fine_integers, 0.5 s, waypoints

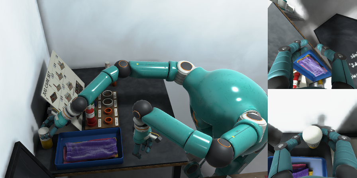R 846 -303 99, 75 -25 -62, -32 -95 -1, 44, tips 0 -31 145, 12 29 147, -12 31 147. L 523 77 164, 1 0 -100, 88 48 0, 24, tips 0 21 145, 12 -20 146, -12 -21 146. Base. Camera 900 773 1110, -35 -71 -61, -89 46 -3
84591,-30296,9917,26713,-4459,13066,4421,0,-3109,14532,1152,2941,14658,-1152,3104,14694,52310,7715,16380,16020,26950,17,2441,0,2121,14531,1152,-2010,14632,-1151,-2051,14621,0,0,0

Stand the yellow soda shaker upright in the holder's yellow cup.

83818,-28778,13875,26702,-4461,13092,2968,0,-1770,14235,1152,2056,14477,-1151,1912,14473,52282,7727,16401,16018,26946,18,2464,0,2184,14562,1151,-2022,14627,-1152,-2137,14688,-9,2,0
